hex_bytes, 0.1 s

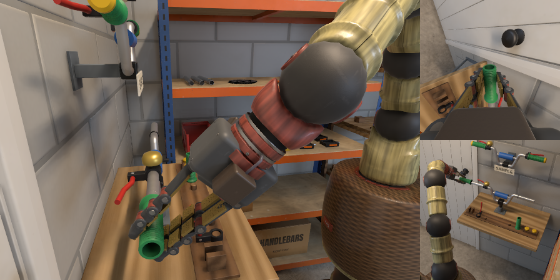R -76 231 292, -68 72 8, -73 -67 -14, 30. Base. Camera 435, 0 32 95, 100 0 0

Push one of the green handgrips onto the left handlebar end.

7E7801804800800800D55800800800
